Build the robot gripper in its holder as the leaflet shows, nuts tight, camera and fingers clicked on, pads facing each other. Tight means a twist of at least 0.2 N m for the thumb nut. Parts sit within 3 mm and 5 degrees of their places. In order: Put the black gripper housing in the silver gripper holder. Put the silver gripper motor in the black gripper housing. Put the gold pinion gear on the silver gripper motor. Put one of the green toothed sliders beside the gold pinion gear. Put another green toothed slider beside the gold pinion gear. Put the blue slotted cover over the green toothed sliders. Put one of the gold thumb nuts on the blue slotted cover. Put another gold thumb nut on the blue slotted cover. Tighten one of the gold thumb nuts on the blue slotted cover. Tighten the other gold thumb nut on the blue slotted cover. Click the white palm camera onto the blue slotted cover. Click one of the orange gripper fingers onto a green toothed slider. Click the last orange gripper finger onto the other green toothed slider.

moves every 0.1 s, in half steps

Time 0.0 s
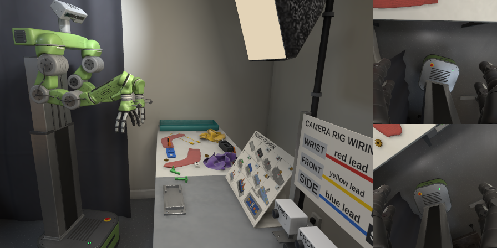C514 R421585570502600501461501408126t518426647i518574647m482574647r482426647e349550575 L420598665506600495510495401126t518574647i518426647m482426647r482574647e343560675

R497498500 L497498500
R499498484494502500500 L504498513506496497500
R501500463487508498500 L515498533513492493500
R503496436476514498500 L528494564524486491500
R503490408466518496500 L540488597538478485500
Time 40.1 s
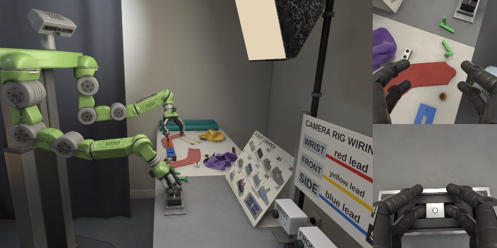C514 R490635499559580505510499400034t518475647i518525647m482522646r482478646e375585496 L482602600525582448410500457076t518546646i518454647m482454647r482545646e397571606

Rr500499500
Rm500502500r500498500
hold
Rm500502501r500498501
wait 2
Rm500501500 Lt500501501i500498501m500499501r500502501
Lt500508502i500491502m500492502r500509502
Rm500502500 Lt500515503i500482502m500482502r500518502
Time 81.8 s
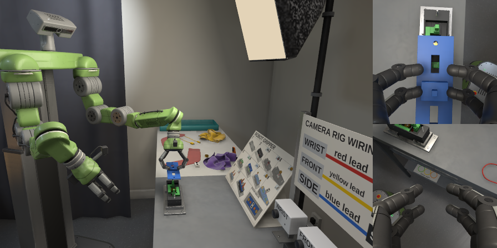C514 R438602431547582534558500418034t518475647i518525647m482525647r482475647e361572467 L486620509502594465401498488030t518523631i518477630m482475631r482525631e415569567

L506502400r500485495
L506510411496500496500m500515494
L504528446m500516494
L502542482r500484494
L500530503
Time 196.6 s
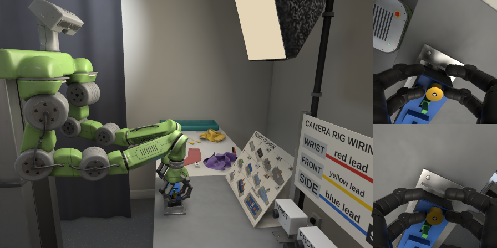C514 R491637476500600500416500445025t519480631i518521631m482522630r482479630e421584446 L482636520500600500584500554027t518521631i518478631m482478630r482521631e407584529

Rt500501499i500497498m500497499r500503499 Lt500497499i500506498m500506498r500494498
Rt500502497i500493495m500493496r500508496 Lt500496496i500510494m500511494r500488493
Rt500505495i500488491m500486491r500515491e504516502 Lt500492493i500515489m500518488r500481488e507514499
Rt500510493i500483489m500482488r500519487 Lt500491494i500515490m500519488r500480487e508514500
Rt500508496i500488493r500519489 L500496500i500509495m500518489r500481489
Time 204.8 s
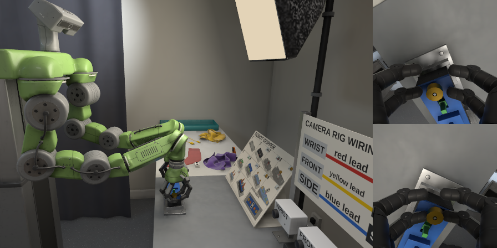C514 R491637476500600500416500445014t519484629i518514629m482517630r482482630e421588446 L486636521501600500594499467034t518525631i518475630m482475630r482525631e411588529

Rt500509494i500485490m500481488r500520487
Rt500506497i500491495m500482489
Ri500498500r500519489 Lr500500499
Rt500498501i500503503m500487493r500513493
Rt500494503i500508505m500493497r500508497
R499496499500498500500t500491504i500513506m500499500r500501500
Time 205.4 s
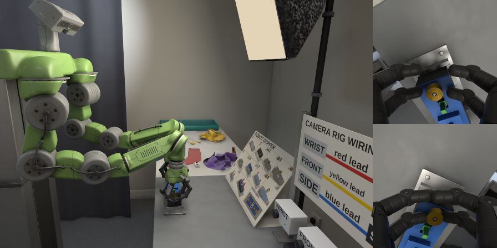C514 R491637476500600500416500446002t519488626i518506624m482517629r482483629e421588446 L487636521500600500594499467034t518525631i518475630m482475630r482525630e411588529

Rt500496502i500505503m500493497r500508497
Rt500505497i500494496m500486491r500516491
R497498500500504500500t500510495i500487492m500482489r500520488
R494498497500526500500m500482489
R490496496500548500500t500503499i500495498
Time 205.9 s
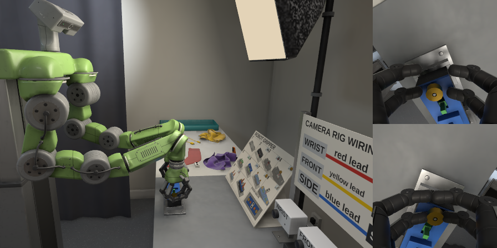C514 R491637476500600500412500452000t519491625i518504622m482517629r482483629e421588446 L487636521500600500594500467034t518525631i518475630m482475630r482525630e411588529

R489496497500558500500t500499501i500500501m500484491r500516491
R489496497500560500500t500496502i500505503m500490495r500510495
R487498498500560500500t500492503i500510505m500497498r500504498
R489498500500560500500t500493503i500510505m500497499r500503498
R489498500500562500500t499500500i500501500m500490495r500511494
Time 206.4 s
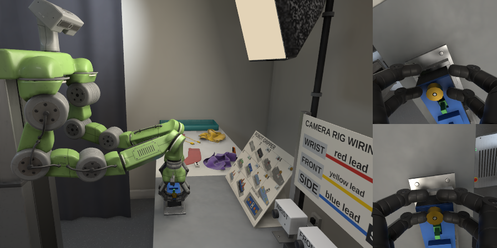C514 R489637476500600500400500500009t519485627i518510626m482518629r482482630e418585445 L486636521501600500594499467034t518525631i518475630m482475630r482525630e411588529

R490500498500558500500t500505498i500493496m500486493r500515492
R492500497500534500500t500502499i500497498m500491495r500510495
R496498498500512500500t500494502i500508503m500500499r500500499
Rt500488504i500517506m500507502r500493502
R497498500i500515505m500508502r500492502
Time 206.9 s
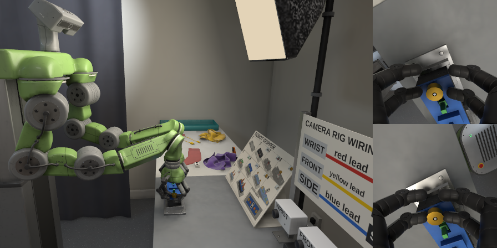C514 R487637476500600500405500533019t518481629i518515628m482519629r482481629e417583445 L486636521501600500594499467034t518525631i518475630m482475630r482525630e411588529

Rm500508502r500492502
Rm500504501r500496501
Rr500499500
Ri500501500
hold
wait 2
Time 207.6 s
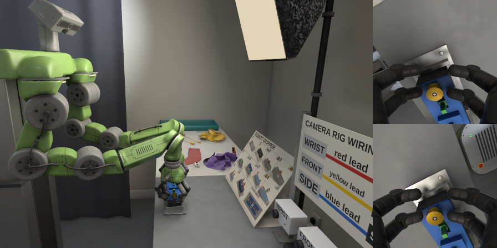C514 R487636476500600500405500532034t518475631i518525631m482525631r482475631e417583445 L486636521501600500594499467034t518525631i518475630m482475630r482525630e411588529

R503500500500466500500t500501500i500499500m500499500r500501500
R508500500500432500500
R511500500500420500500m500498500
R510500502500420500500r500501500
R510500502500420500500
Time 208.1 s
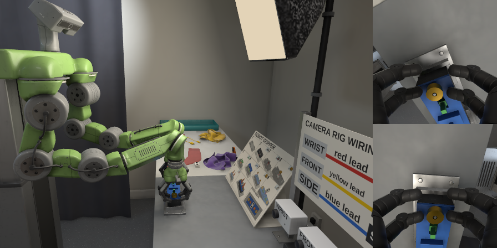C514 R490636476500600500404500471032t518476631i518524631m482523630r482476630e420586446 L487636521501600500594499467034t518525631i518475630m482475630r482525630e411588529

R508500500500426500500t500502500i500497500m500497500r500503500
R504500502501454499500t500508500i500492500m500492500r500508500
Rt500511500i500489500m500489500r500511500
R499498499500498500500t500501499i500497499m500497499r500502499
Rt500502497i500493495m500492495r500508495
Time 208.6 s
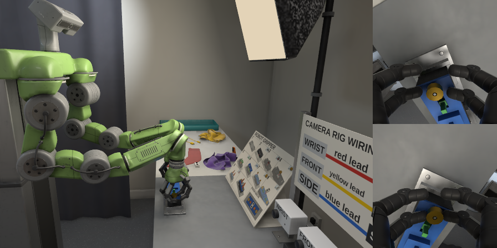C514 R491636476500600500417500445017t518483630i518516630m482518631r482481631e421587446 L486636521501600500594499467034t518525631i518475630m482475630r482525630e411588529

Rt500505495i500488491m500485490r500515490
Rt500511493i500483489m500480487r500521487
Rt500508496i500488494m500481489r500519489
Ri500495498
Rt500500501i500499501m500484491r500517491
Rt500497502i500505503m500490495r500511495
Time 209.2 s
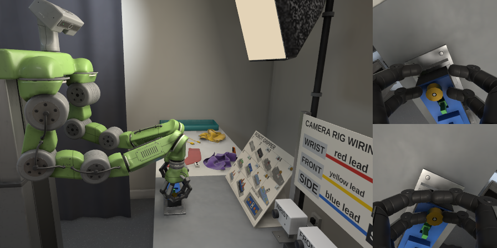C514 R491637476500600500416500445000t518490625i518504623m482516629r482482629e421587446 L487636521501600500594499467034t518525631i518475630m482475630r482525630e411588529

Rt500493503i500510505m500496498r500505498
Rt500493503i500510505m500497499r500504499
Rt500500499i500500499m500489494r500512494
R496498498500504500500t500508495i500489493m500482489r500519489
R494498497500524500500i500487492m500481488r500520488
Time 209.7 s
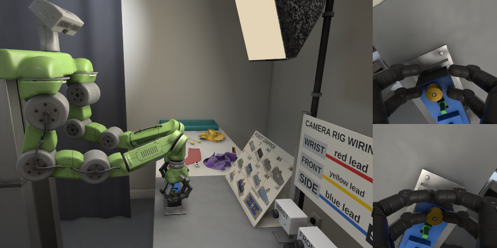C514 R491637476500600500414500448000t518489625i518505623m482516629r482482629e421587446 L487636521500600500594499467034t518525631i518475630m482475630r482525630e411588529

R490498496500546500500t500505498i500492496
R489498497500558500500i500497499m500482489r500518489
R489496497500562500500t500498502i500502502m500487493r500513493
R489496497500560500500t500494503i500507504m500493497r500507497
R489498500500560500500t500491504i500513506m500499500r500501500
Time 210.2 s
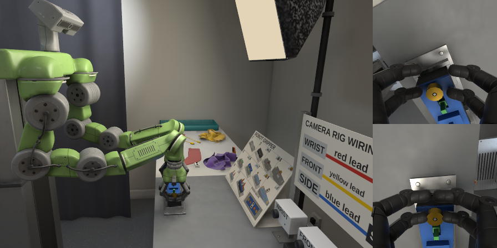C514 R489637475500600500400500494001t518488626i518506624m482517629r482482629e419585445 L486636521500600500594499467034t518525631i518475630m482475630r482525630e411588529

R487498501500560500500t500496502i500506503m500493497r500507497
R489498503501556499500t500502499i500499499m500489495r500511495
R493500504500536500500t500501499i500499499m500493496r500507496
Rt500495502i500507502m500502500r500499500
R498498504500502500500t500490503i500514504m500508501r500493501
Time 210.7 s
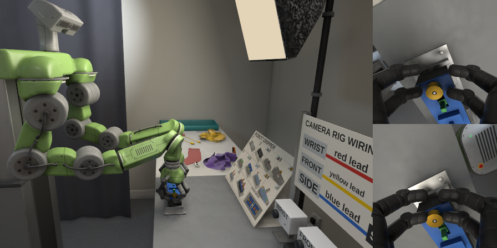C514 R487637475500600500405500532016t518482629i518514628m482518629r482481629e417583444 L486636521501600500594499467034t518525631i518475630m482475630r482525630e411588529

Rt500491503m500509502r500492502
Rt500495501i500508502m500507501r500493501
Rm500503501r500497501
Rm500501500
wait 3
Rr500501500
hold
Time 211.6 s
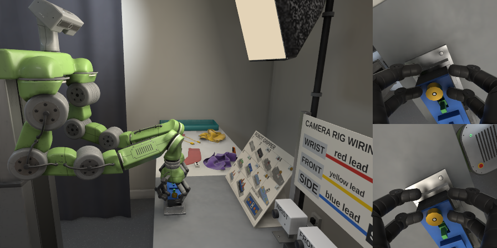C514 R487636475500600500405500532034t518475630i518525631m482525631r482475631e417583444 L486636521501600500594499467034t518525631i518475630m482475630r482525630e411588529

hold
R497472500e507504502 L499470499e510496499
R499444499501502501500t500499500i500501500m500501500r500499500e513496505 L499440501500498500500
R504434496503512503500e518488505 L498430507499486501500
R510440493504526504500i500501500e514492503 L498438516496472501500e510458507
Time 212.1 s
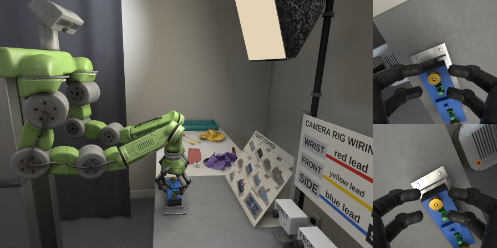C514 R488626475499600501408499538035t518474631i518525631m482526631r482475631e419582445 L487625522500600499597499474034t518525631i518475630m482475630r482525630e412583529

R516466488505540509500 L498462524493456501500
R520488483508552511500 L499480531491444503500
R522498482508558511500e526486492 L501488533491438503500e504490516
R523500481508562511500e524494491 L499488534491436503500e501500516
R523498481508562511500 L498488532490436504500e501502516
